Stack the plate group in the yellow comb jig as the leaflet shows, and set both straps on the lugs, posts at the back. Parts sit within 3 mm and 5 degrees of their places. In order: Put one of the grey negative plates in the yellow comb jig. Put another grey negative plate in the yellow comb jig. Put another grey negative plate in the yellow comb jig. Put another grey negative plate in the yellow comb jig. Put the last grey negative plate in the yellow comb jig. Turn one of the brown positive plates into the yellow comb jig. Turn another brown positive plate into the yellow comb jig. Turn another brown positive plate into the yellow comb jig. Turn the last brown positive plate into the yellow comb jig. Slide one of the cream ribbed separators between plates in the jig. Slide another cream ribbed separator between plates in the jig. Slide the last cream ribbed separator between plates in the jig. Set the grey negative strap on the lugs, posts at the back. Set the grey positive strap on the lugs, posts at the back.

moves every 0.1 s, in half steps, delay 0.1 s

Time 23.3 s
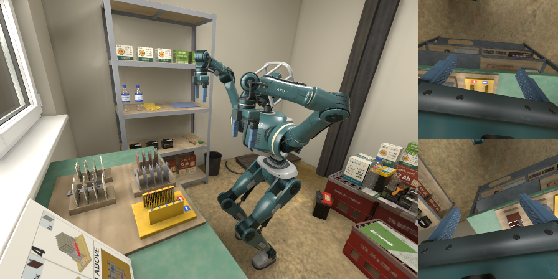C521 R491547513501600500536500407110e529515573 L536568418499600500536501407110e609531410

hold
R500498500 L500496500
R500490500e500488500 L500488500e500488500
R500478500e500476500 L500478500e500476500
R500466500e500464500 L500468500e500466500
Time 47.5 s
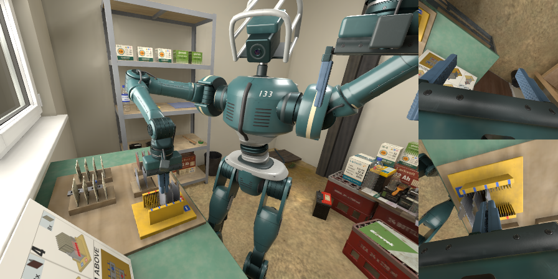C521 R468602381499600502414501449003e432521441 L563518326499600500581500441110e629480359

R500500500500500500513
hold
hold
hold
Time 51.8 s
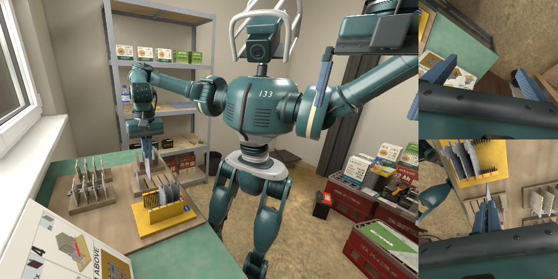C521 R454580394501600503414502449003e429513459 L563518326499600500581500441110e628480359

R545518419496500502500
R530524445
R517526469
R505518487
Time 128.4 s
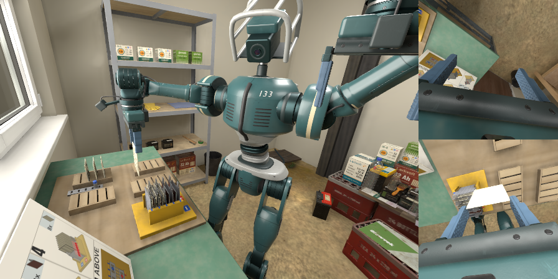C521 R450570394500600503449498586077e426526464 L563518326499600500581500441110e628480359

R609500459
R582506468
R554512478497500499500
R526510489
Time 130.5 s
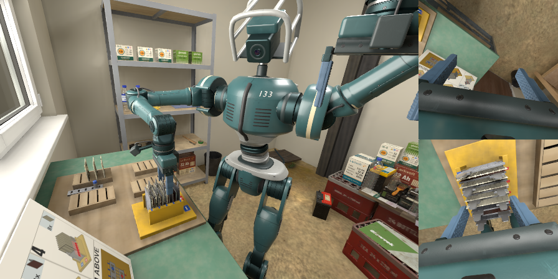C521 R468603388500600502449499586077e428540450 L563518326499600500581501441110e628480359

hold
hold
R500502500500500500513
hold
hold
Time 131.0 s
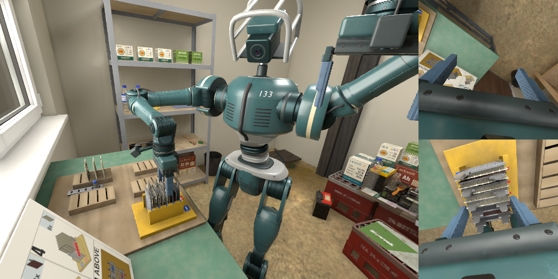C521 R468603388500600502449499586083e428540450 L563518326499600500581500441110e628480359

hold
R500484500
R499460498e499472498
R490444502e498466505
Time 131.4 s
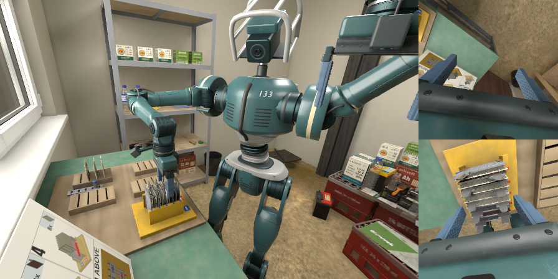C521 R468601387500600502449499586090e428537450 L563518326499600500581500441110e628480359

R471440513
R440450529
R409468542502500499500
R389484551
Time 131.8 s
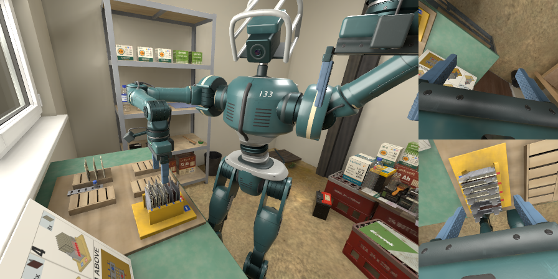C521 R460590391500600502449499586090e426533460 L563518326499600500581501441110e628480359

R380494555
R380498555502500499500
R380500555
R380500555502500499500
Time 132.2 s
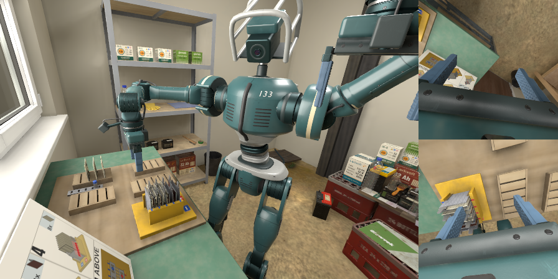C521 R435588403502600503449499586090e425534478 L563518326499600500581501441110e628480359

R380500555e508496547
R380500555e506496539
R380500555500500500500e506498528
R380502555e502502514
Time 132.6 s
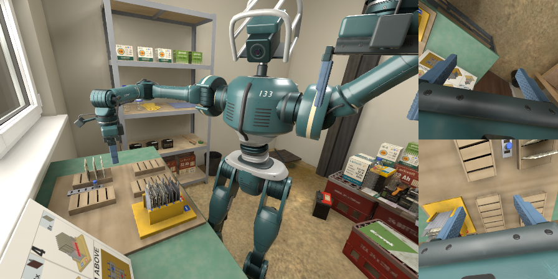C521 R409588414503600503449499586090e427533486 L563518326499600500581501441110e629480359

R381502553502500499500
R386512553
R392524548
R414544538
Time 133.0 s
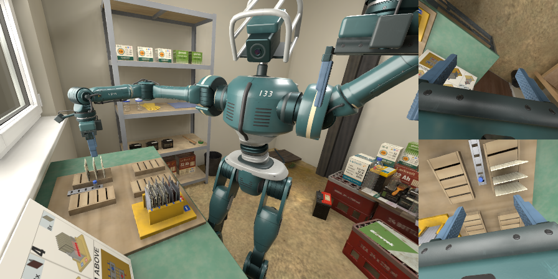C521 R385590426504600503449499586090e426534484 L563518326499600500581501441110e629480359

R448564521
R479572507
R496562500
R499540498
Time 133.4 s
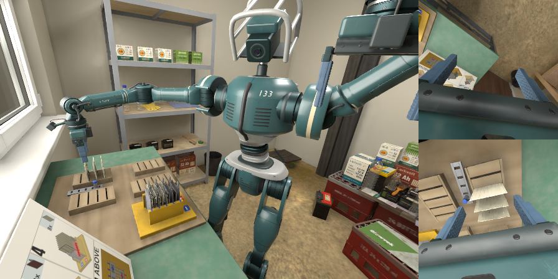C521 R375603430504600504449499586090e426539481 L563518326499600500581501441110e629480359

R499518498
hold
R501500497
hold
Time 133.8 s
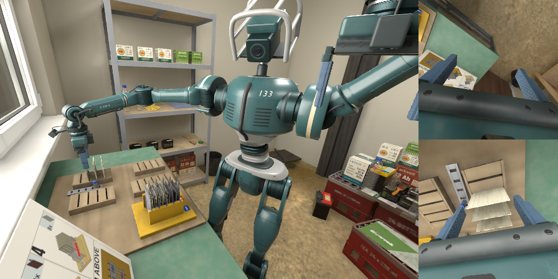C521 R375606430503600504449499586090e426539481 L563518326499600500581501441110e629480359

hold
R500500500500500500460
R500500500500500500460
R500500500500500500460
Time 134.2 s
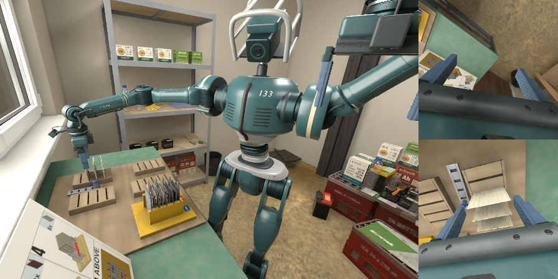C521 R375606430503600504449499586080e426539481 L563518326499600500581500441110e629480359

R500500500499500498460
R500496500500500500490
R500474500500500500490
R500444500500500500490
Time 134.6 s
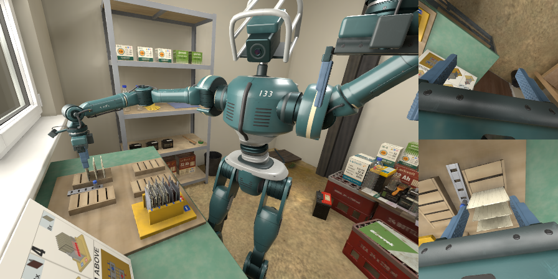C521 R375606430504600504449499586077e426539481 L563518326499600500581500441110e629480359

R500410500e498466505
R502392499
R515400494
R534420487
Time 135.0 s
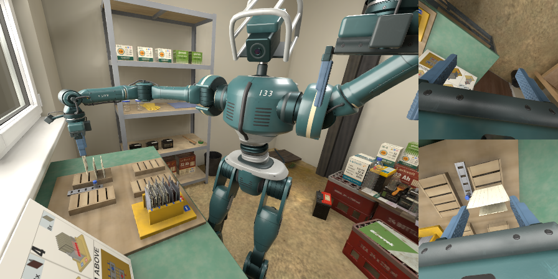C521 R375586429503600503449499586077e426532482 L563518326499600500581500441110e629480358

R568444472
R599460456
R617476448500500500500
R623486448
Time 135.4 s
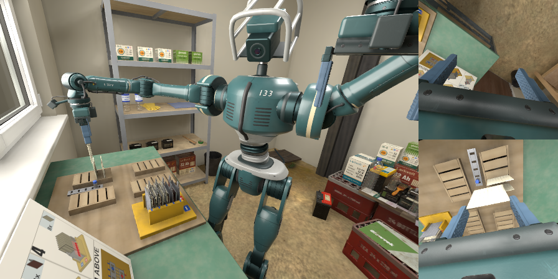C521 R391575423503600503449498586077e427530486 L563518326499600500581500441110e629480358

R625492447e500492496
R625492447499498498500
R624490445498498501500
R624490445
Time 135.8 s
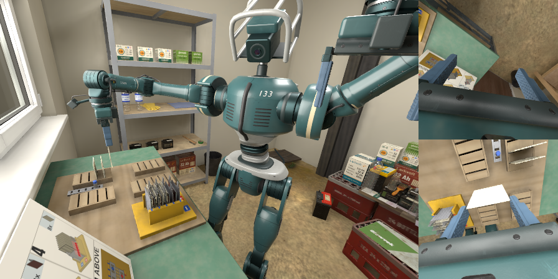C521 R417573412502600503449498586077e426529483 L563518326499600500581500441110e628480359

R624492445
R624492445e496486432
R624492445497500499500e500480426
R623492446
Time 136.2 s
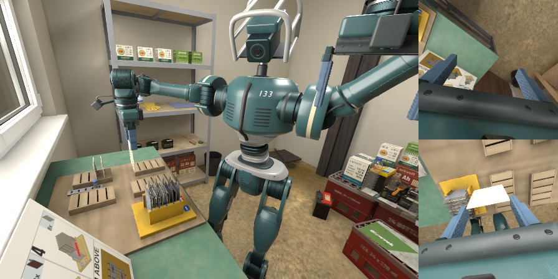C521 R443571401501600503449498586077e425526470 L563518326499600500581500441110e628480359

R617496448500500500500
R606500453500500500500
R579508467
R550512480
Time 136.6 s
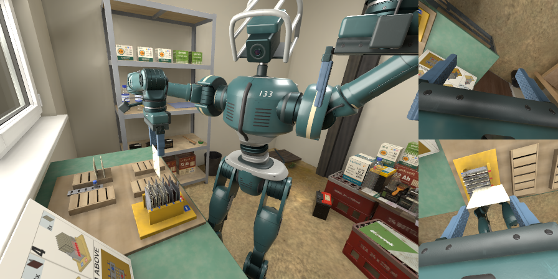C521 R467570390499600502449498586077e428523452 L563518326499600500581500441110e628480359

R522510490
hold
R500500500
hold
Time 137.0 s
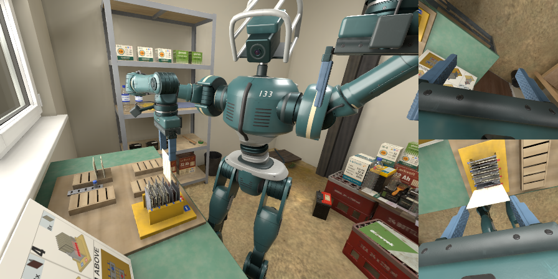C521 R471572389500600502449498586077e429524449 L563518326499600500581500441110e628480359

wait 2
R498506501
R497516499
R498542501
R500564500
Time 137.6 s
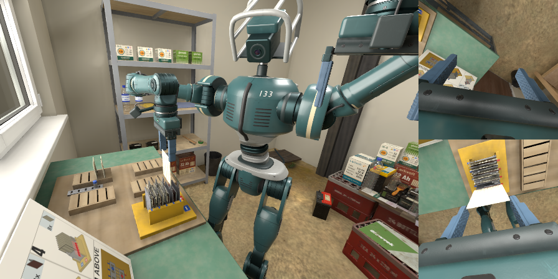C521 R471574389500600502449498586077e428526450 L563518326499600500581500441110e628480359

R500570500
R500566500e498522501
R500556500
R500548500
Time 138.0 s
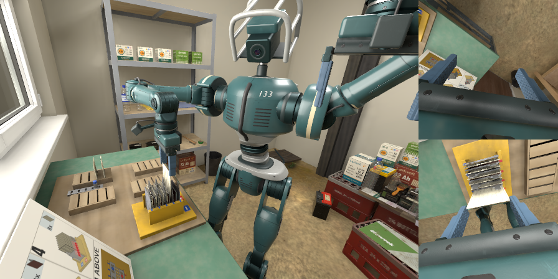C521 R471589389500600502449498586077e428531450 L563518326499600500581500441110e628480359

R500552500
R500558500
R500550500
R500534500
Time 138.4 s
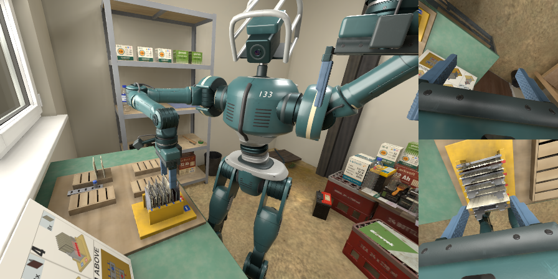C521 R471600389500600502449498586077e428537449 L563518326499600500581500441110e628480359

R500516500
hold
hold
R500500500500500500513
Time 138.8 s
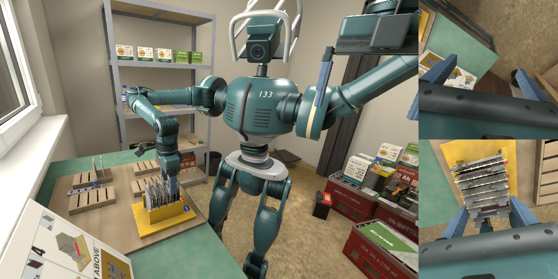C521 R471603389500600502449498586077e428538449 L563518326499600500581500441110e628480359

hold
hold
hold
R500496500
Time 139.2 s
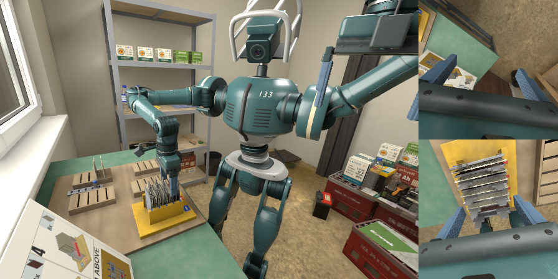C521 R471603389500600502449498586090e428538449 L563518326499600500581500441110e628480359

R500476500
R498452501
R484442507
R462444519
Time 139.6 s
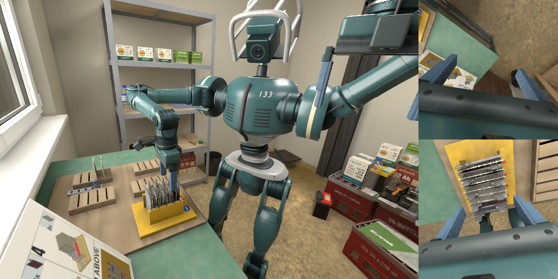C521 R469595390500600502449498586090e428534451 L563518326499600500581501441110e628480359

R428458536
R402474550
R387488556e492496600
R384496560501500497500e499498597
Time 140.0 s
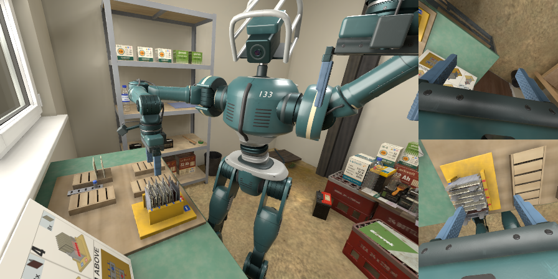C521 R451588399501600502449499586090e425532468 L563518326499600500581501441110e629480359

R384502560e505498585
R384502558502500499500
R384500558
R384500558502500499500
